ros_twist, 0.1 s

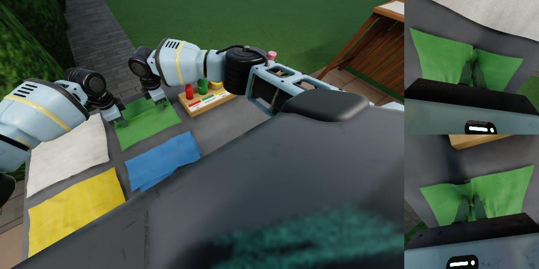R 620 -86 813, 0 1 -100, -100 -2 0, 15. L 616 82 813, 0 -1 -100, 100 2 0, 8. Base. Head -31 61. Camera 172 -34 1284, 42 -25 -87, -52 -85 0

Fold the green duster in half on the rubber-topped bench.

right_twist: {linear: {x: -0.003, y: 0.002, z: -0.005}, angular: {x: 0.02, y: -0.01, z: 0.00}}
right_gripper: {position: 0.010}
left_twist: {linear: {x: 0.000, y: 0.000, z: 0.000}, angular: {x: 0.00, y: 0.00, z: 0.00}}
left_gripper: {position: 0.005}
cmd_vel: {linear: {x: 0.000, y: 0.000}, angular: {z: 0.00}}
head: {pan: 0.00, tilt: 0.00}
